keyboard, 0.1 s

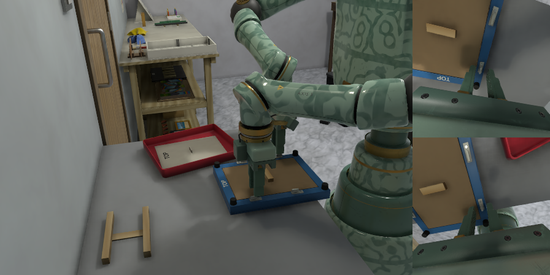R 161 449 857, 1 100 0, -19 0 98, 23. L 83 448 672, 0 100 0, 18 0 -98, 24. Base. Camera 506, -3 43 90, 100 6 0

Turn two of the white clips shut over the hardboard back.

R> d1 f6 L> a1 f6
